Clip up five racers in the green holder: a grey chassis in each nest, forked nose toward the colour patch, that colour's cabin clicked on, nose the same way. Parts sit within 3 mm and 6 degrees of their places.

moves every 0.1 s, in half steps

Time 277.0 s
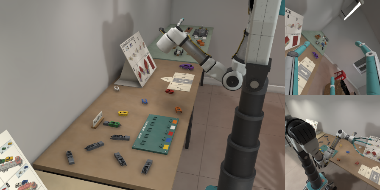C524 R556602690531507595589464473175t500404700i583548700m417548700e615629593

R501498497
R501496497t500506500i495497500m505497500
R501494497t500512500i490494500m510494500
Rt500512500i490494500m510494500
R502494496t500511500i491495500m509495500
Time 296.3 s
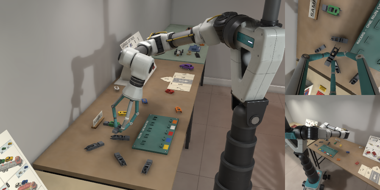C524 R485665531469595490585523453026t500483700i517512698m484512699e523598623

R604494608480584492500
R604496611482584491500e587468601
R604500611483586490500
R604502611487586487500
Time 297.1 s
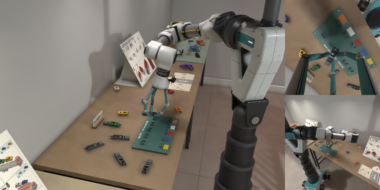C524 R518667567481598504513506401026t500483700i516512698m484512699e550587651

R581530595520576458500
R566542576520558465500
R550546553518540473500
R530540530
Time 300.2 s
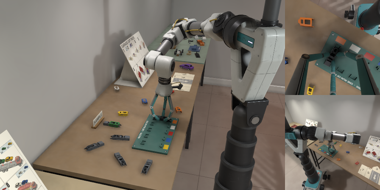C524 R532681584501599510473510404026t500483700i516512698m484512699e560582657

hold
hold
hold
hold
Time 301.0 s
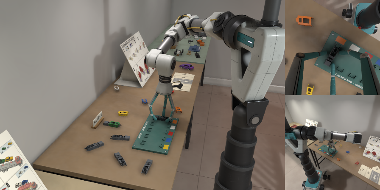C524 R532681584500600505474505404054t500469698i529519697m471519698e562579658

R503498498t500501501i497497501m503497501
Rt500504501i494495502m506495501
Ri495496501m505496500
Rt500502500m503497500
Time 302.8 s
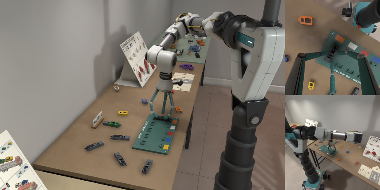C524 R530675583496600505474503404041t500473699i523514699m477513699e563577659

R463428455496494529500
R462452454496492527500e498518497
R464474457497492524500e502542492
R465482459498494523500e502552492
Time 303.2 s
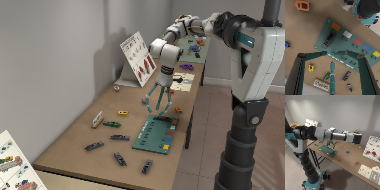C524 R523667576482598502478498403041t500473699i523514699m477513699e561580658

R463484460498494523500e499552488
R445486443496492519500
R421490423496488515500
R401494407496486508500
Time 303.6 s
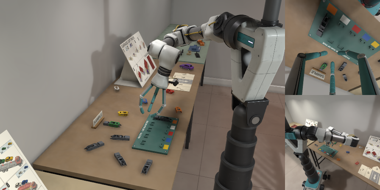C524 R512665565471596498484493402041t500473699i523514699m477513699e558593653

R394496400496484505500
R396502399497484502500
R402506404497484502500
R416514419498486504500
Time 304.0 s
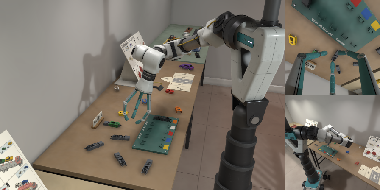C524 R494666549470595494493491401041t500473699i523514699m477513699e545609638

R434520434499490506500
R459520457499494506500
R479516476
R492508491
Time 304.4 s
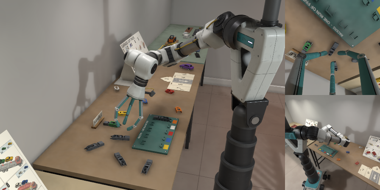C524 R486670542469595492497491400041t500473699i523514699m477513699e540614630

R499504496
hold
hold
hold
R499500498501500497500t500498500i502501500m498501500
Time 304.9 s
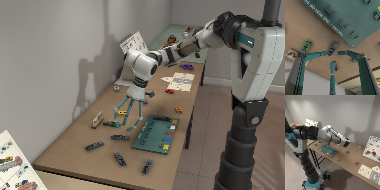C524 R486670542468595492497490401041t500473699i523514699m477513699e540615630

R496504498502500492500t500496500i504502500m495503500
R488510496505500482500t500496500
R482518495508500473500
R478522493508500466500
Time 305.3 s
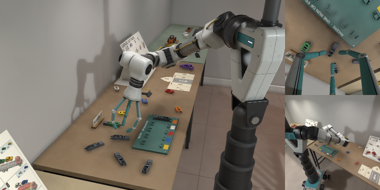C524 R485672542477597494496493400050t500469699i527516699m472516699e537616626

R478528493509500463500
R482532495509500467500
R485536496508500473500
R492534496
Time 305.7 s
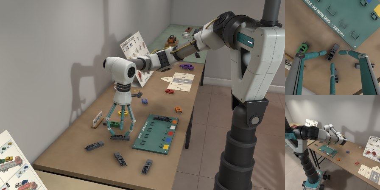C524 R483678541496600499495499400051t500469699i527516699m472516699e531617617

R496530498
R502524499
R503518501500500500500
R502510499
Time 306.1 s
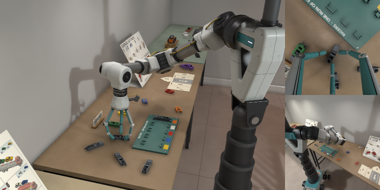C524 R482683541500600500495500400051t500469699i527516699m472516699e531619615

hold
hold
hold
Rt500514500i492495500m509495500
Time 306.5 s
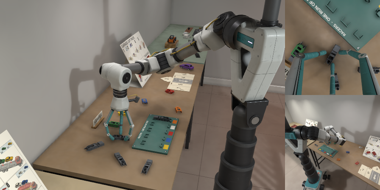C524 R482684541500600500495500400050t500469699i527516699m472516699e531619615

Rt500515500
Rt500512500
Rt500505500
Rt500508500i498497501m502497500
Rt500510499i497496501m503495500
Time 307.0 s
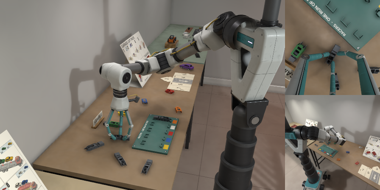C524 R482683541500600500495500400031t500482700i520513700m480513700e531619615

Rt500512498i496494500m504494499
Rt500513495i495492498m505492498
Rt500513494i494491497m506490497
Rt500512494i494489495m506489496
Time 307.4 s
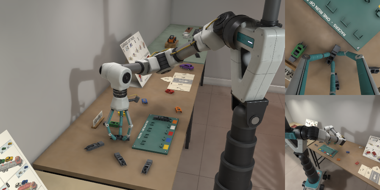C524 R482683541500600500495500400029t500484700i519513701m480513700e531619615

hold
hold
hold
hold
R502488499
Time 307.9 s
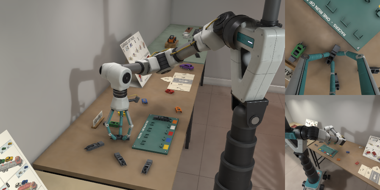C524 R482684541500600500495500400029t500483699i519511699m481511699e531619615

R504474499501498502500
R514446503498488508500
R523424506496474519500
R539420512496448529500
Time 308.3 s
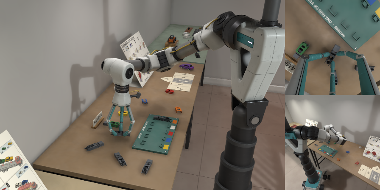C524 R483678541497600499499499400029t500483699i519511699m481511699e532616618

R553432518500424536500
R564450520510404537500e538440588
R567464520519394535500
R567476520525388529500
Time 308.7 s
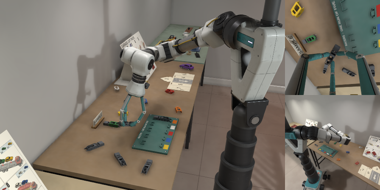C524 R490668544478597495541505409029t500483699i519511699m481511699e537608632

R567484520531384520500
R565490521535382513500
R562494521537382509500
R562496521539382508500
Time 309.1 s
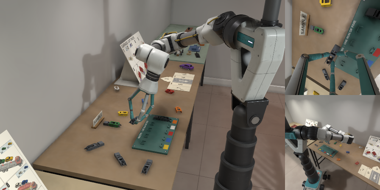C524 R501665548470595494590526465029t500483699i519511699m481511699e541600640

R562498521539382505500
R562500521537380502500
R561502522535380498500
R560508525528380491500
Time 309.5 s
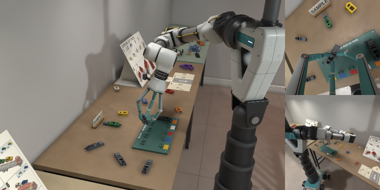C524 R511665552472596494589528536029t500483699i519511699m481511699e543594644

R559512523520380484500
R554520524509384477500
R546530522499392474500
R538542520492416474500
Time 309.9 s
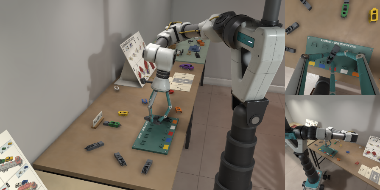C524 R522669556490599488549515586029t500483699i519511699m481511699e549587650

R527546515489442481500
R517540508491468487500
R509528503496484493500
hold
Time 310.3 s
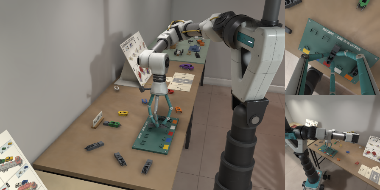C524 R526676558503598482527516595029t500483699i519511699m481511699e552586652

hold
hold
hold
R502504496498500501500
R502510496497500502500
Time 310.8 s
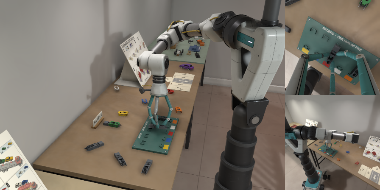C524 R526677558503598482526517595029t500483699i519511699m481511699e553586652

R503512498
R502510499498502504500
R500506500499504503500
R498504501501506502500
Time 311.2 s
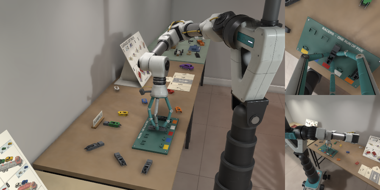C524 R526679558502598480526519595029t500483699i519511699m481511699e553586653

R498502501
R500502500504504502500
R503504498506502506500e494496499
R505506497506500508500
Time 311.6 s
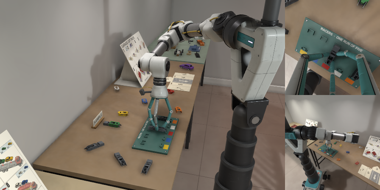C524 R526680558500598482528517594029t500482699i519511699m480511699e553587652

R504504495504498509500
R503504498503496508500
R503500498505494504500
R502500496510494501500
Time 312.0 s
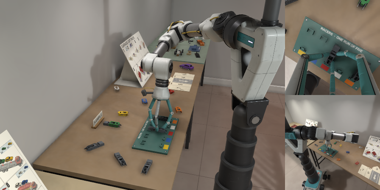C524 R526681558496599484526516595029t500482699i519511699m480511699e552587652

R502500492518496498500
R501500490525498495500
R501500490525500495500
R501498490521502495500
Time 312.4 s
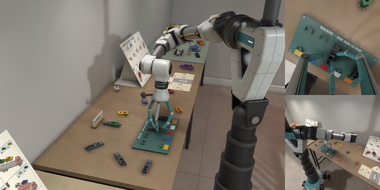C524 R526681558499600496524505597029t500482699i519511699m481511699e545593646

hold
R502498496
hold
hold
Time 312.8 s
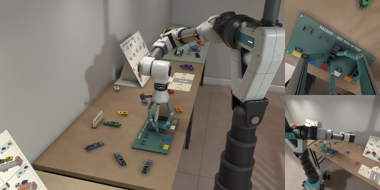C524 R526681558500600501525499597029t500482699i519511699m481511699e542595643

Rt500488500i510506500m490506500
Rt500486499i515509499m485509499
Rt500486499i515509499m485509499
Rt500493500i506503500m494503500
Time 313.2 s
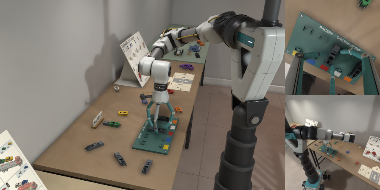C524 R526681557500600501525499597058t500469698i532519698m467519698e542595643

Rt500500501i497498501m503498501
Rt500503501i494496501m506496501
Rt500504501i494497501m506497501
hold
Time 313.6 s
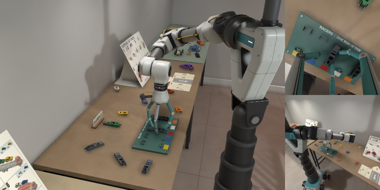C524 R526681557500600501525499597051t500470699i528516699m472516699e542595643

hold
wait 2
R503484498
R503466493499502503500
R502440474493514514500
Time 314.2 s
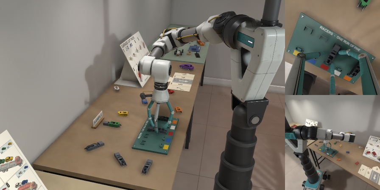C524 R526679557499600501525499597048t500471700i527516699m473516699e542595643

R501422451486530526500
R499426423479552533500
R498442400472570533500
R492464385467584522500
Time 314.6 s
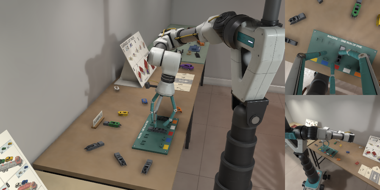C524 R524668546482598493547515587048t500471700i527516699m473516699e539597639

R488478375462590508500
R486486372462594497500
R486492372463594488500e465584394
R485498370466594482500
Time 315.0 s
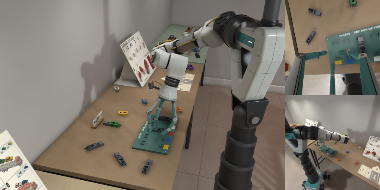C524 R521665525474595485583530546048t500471700i527516699m473516699e531612623

R485502373468592478500
R484504376468590478500
R486510382471584478500e496560397
R490516399476570485500e492536421
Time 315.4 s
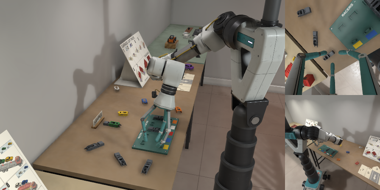C524 R518666506477595481597523499048t500471700i527516699m473516699e529625602

R491520419482552491500e496524445
R497520449488532496500e504516471
R499516474
hold
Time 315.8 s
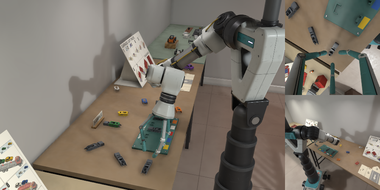C524 R517669493477595478594516468048t500471700i527516699m473516699e528628594

hold
hold
hold
R501502497502500496500
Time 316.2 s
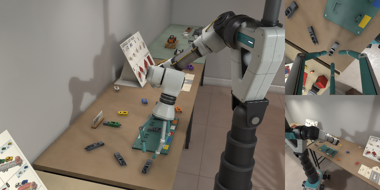C524 R517670493477595477593515468048t500471700i527516699m473516699e528628594

R498506494506500494500
R492512488513500487500e475484471
R487518485520500479500e458470456
R482524481525500473500e449458445
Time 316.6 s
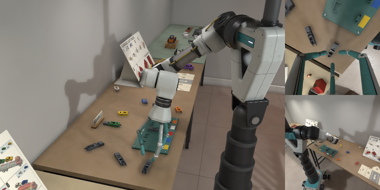C524 R516672492483597483594511469048t500471700i527516699m473516699e525626589

R482528481527500472500e451458441
R484532484525500476500e464470447
R488536486518500481500
R494534492511500488500
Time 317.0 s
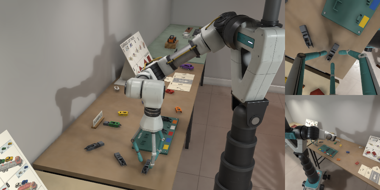C524 R514678490497600497595502470048t500471700i527516699m473516699e519621580

R498530497506500494500
R502524499
R502518499
R502512499
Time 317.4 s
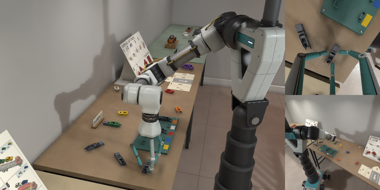C524 R514683490500600500595500470048t500471700i527516699m473516699e519622578

hold
R502500499
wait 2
Rt500514500i492495500m508495500
hold
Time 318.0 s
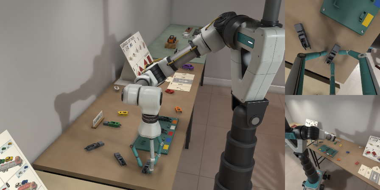C524 R513684490500600500595500470043t500475700i525515699m475515700e519622578

Rt500510500
Rt500505499i497498500m503498500
Rt500507498i496496500m504496499
Rt500509497i494494499m506494498
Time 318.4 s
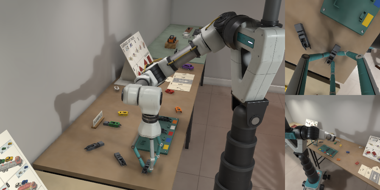C524 R513683490500600500595500470031t500483700i520513700m480513700e519622578

Rt500511497i493493499m507493498
Rt500513496i493492498m508491498
Rt500514496i493491497m508490497
hold
hold
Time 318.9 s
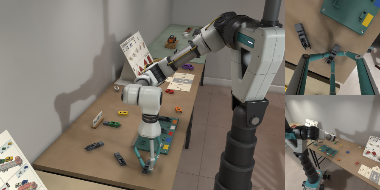C524 R513683490500600500595500470029t500483700i519512700m481512700e519622578

R502490499
R503476501
R506446508493494507500
R509422520487484516500
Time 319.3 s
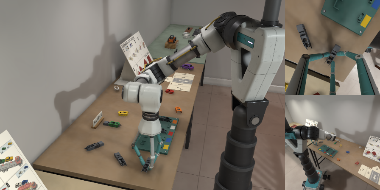C524 R513681490500600500595500470029t500483700i519512700m481512700e519621579

R512416540480462528500
R515426558481442537500
R517446573488420539500
R521462582501406538500
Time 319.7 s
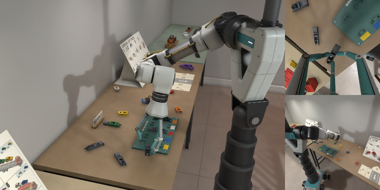C524 R514668498483598486599517498029t500483700i519512700m481512700e518615595

R520478588515394533500
R520488590525390527500
R516500593529386519500
R514508592530386509500
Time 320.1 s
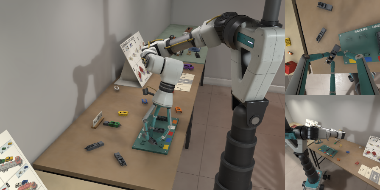C524 R517665513477596483576529558029t500483700i519512700m481512700e519604613

R509522585523392492500
R505532576514404478500
R500546558505430475500
R500550539499454477500
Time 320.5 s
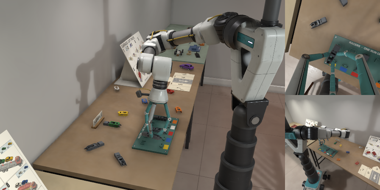C524 R519669526491598484538518590029t500483700i519512700m481512700e525595627

R502542521497476485500
R501528509
hold
hold
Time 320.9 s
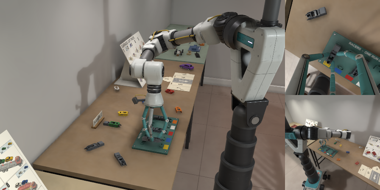C524 R519676529502598482526517595029t500483700i519512700m481512700e528596630

hold
hold
R503504498
R503510501498500501500
R503512501
